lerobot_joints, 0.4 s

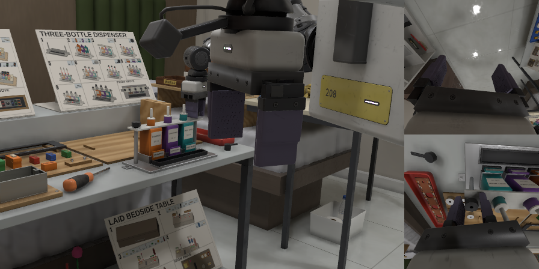R joints 58 122 -86 120 93 -62 -130, 183 -610 130, 0 0 -100, 79 62 0, 32. L joints 107 60 -96 102 100 -97 42, 506 347 294, 0 0 -100, 0 -100 0, 94. Torso joints 303. Base. Camera 719 740 400, -37 -90 -23, -93 38 4
{"right_j1.pos": 58.4, "right_j2.pos": 121.9, "right_j3.pos": -85.6, "right_j4.pos": 120.1, "right_j5.pos": 93.3, "right_j6.pos": -62.2, "right_j7.pos": -130.1, "right_grip.pos": 34, "left_j1.pos": 107.0, "left_j2.pos": 59.7, "left_j3.pos": -95.5, "left_j4.pos": 101.9, "left_j5.pos": 100.3, "left_j6.pos": -97.2, "left_j7.pos": 42.5, "left_grip.pos": 100, "t1.pos": 302.6, "forward.pos": 0.0, "left.pos": 0.0, "turn_left.pos": 0.0}

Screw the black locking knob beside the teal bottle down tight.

{"right_j1.pos": 58.8, "right_j2.pos": 121.9, "right_j3.pos": -85.7, "right_j4.pos": 120.1, "right_j5.pos": 93.2, "right_j6.pos": -62.4, "right_j7.pos": -147.9, "right_grip.pos": 0, "left_j1.pos": 107.0, "left_j2.pos": 59.7, "left_j3.pos": -95.5, "left_j4.pos": 101.9, "left_j5.pos": 100.3, "left_j6.pos": -97.2, "left_j7.pos": 42.5, "left_grip.pos": 100, "t1.pos": 302.5, "forward.pos": 0.0, "left.pos": -0.1, "turn_left.pos": 0.0}
